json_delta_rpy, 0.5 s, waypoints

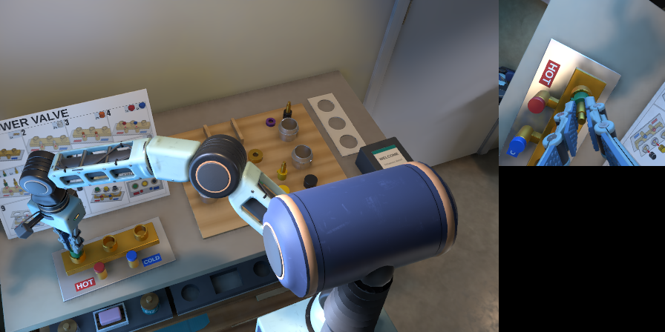R 431 492 97, 1 0 -100, 72 70 1, 12. Base. Camera -262 390 1193, 55 -27 -79, -39 -92 5

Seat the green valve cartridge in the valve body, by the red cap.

{"arm": {"position": {"x": 0.5, "y": -0.6, "z": -19.5}, "rotation": {"roll": -0.3, "pitch": 0.1, "yaw": 0.0}, "grip": 0.00}, "base": {"forward": -0.1, "left": -0.1, "turn_left": 0.0}}
